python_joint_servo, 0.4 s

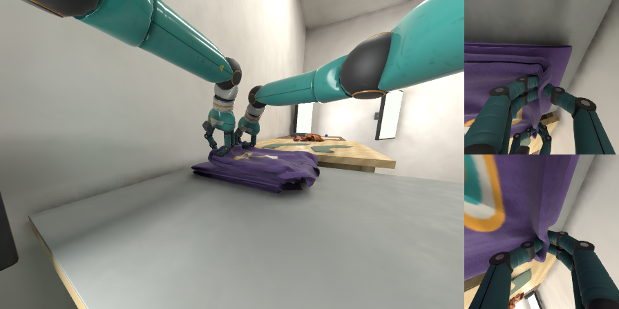R joints 104 42 -63 41 67 -53 -22, 840 -232 89, 65 3 -76, 50 73 47, 0, tips 0 -6 141, 12 12 146, -12 12 146. L joints 127 8 -96 34 -91 68 103, 700 -100 91, 47 4 -88, 60 72 35, 3, tips 0 10 143, 12 -9 144, -12 -10 145. Torso joints 387. Base. Head -14 10. Camera 186 -22 168, 96 -24 -17, -24 -97 0
right.servo_j([1.822, 0.736, -1.105, 0.712, 1.164, -0.920, -0.381])
right.gripper.move(0.000)
right.move_thumb(0.000, -0.006, 0.141)
right.move_index(0.012, 0.012, 0.146)
right.move_middle(-0.012, 0.012, 0.146)
left.servo_j([2.217, 0.142, -1.684, 0.598, -1.595, 1.190, 1.801])
left.gripper.move(0.003)
left.move_thumb(0.000, 0.010, 0.143)
left.move_index(0.012, -0.009, 0.144)
left.move_middle(-0.012, -0.010, 0.145)
torso.move(0.387)
base.move(0.000, 0.000, 0.000)
head.move(-0.243, 0.174)

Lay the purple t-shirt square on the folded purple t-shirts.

right.servo_j([1.823, 0.725, -1.104, 0.697, 1.160, -0.908, -0.378])
right.move_thumb(0.000, 0.017, 0.127)
right.move_index(0.012, -0.013, 0.134)
right.move_middle(-0.012, -0.011, 0.134)
left.servo_j([2.215, 0.144, -1.684, 0.592, -1.595, 1.187, 1.795])
left.gripper.move(0.000)
left.move_thumb(0.000, -0.016, 0.127)
left.move_index(0.012, 0.011, 0.134)
left.move_middle(-0.012, 0.011, 0.134)
head.move(-0.244, 0.174)
